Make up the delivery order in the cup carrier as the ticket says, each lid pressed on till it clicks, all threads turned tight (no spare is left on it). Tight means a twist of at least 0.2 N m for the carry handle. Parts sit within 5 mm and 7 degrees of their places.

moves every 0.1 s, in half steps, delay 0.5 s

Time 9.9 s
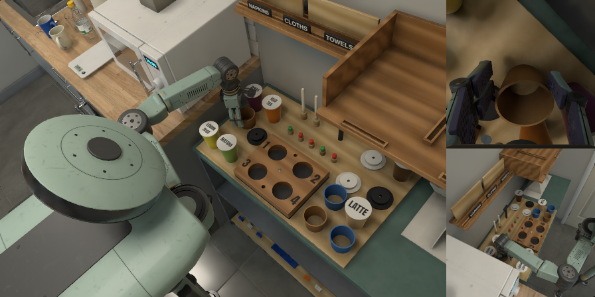C552 R460764484500600500514500599067e388699430

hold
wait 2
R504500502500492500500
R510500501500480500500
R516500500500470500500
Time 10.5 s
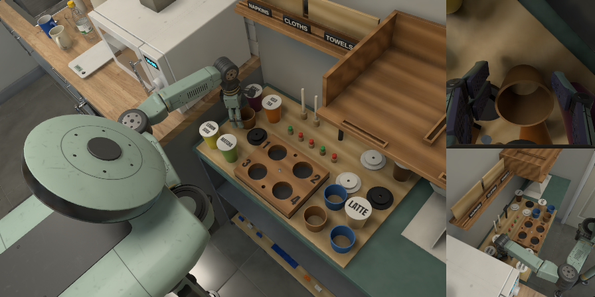C552 R460764484500600500514500599080e388699430

R518498500500464500500
R520498502500460500500
R520500502500458500500
R518500502500462500500
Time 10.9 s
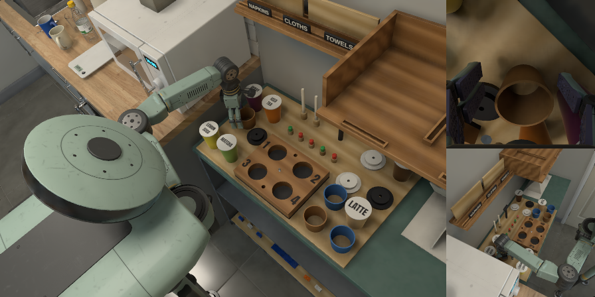C552 R461764484500600500512500599090e388699430

R518500500500466500500
R512500501500476500500
R506500499500486500500
hold
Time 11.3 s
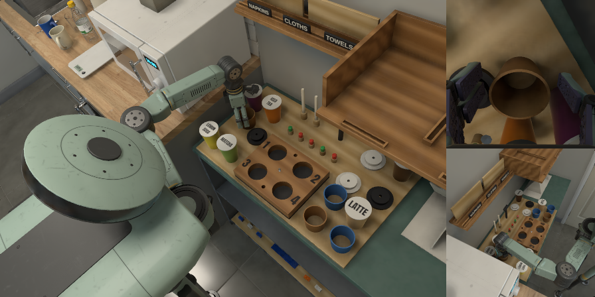C552 R464764484500600500488500599090e391697431

hold
R500500500502502500477
hold
R500500500500500500500
